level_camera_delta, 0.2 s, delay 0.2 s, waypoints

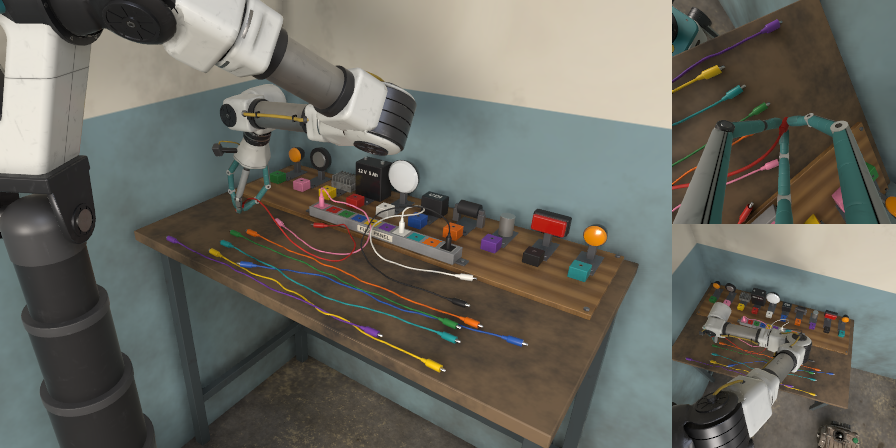R -241 546 1162, -29 93 23, 17 -18 97, 7, tips 0 -9 198, 11 6 199, -7 5 198. Base. Camera 608, -1 46 89, 100 1 0

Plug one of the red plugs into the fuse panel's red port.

R501499500500500500501t500514495i479488491m520488490 B500501500
